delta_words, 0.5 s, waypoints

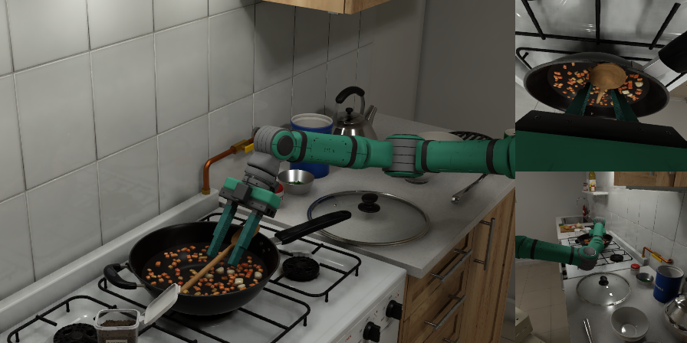R -57 891 1572, -40 78 -49, 78 0 -63, 50. Camera 983, 1 40 92, 100 -2 0

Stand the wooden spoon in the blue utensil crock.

R right 0 close 50
